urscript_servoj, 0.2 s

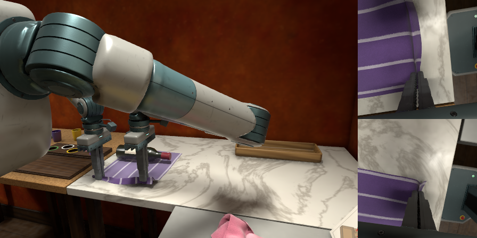R joints 57 42 -76 134 66 -100 -3, 406 -174 34, -1 0 -100, -100 0 1, 2. L joints 91 12 -119 122 -105 65 22, 411 7 13, 0 0 -100, -100 1 0, 5. Torso joints 713. Base. Camera -255 -530 422, 92 31 -25, 31 -95 -4
servoj([0.9892, 0.7367, -1.3251, 2.3470, 1.1562, -1.7519, -0.0494]) # right
rq_move(251) # right
servoj([1.5911, 0.2086, -2.0714, 2.1219, -1.8294, 1.1381, 0.3887]) # left
rq_move(245) # left
set_torso([0.713])
set_base([0.000, 0.000, 0.0000])

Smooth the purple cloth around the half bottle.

rq_move(255) # right
servoj([1.5893, 0.2098, -2.0753, 2.1102, -1.8352, 1.1373, 0.3795]) # left
rq_move(255) # left
set_base([0.000, 0.000, 0.0002])
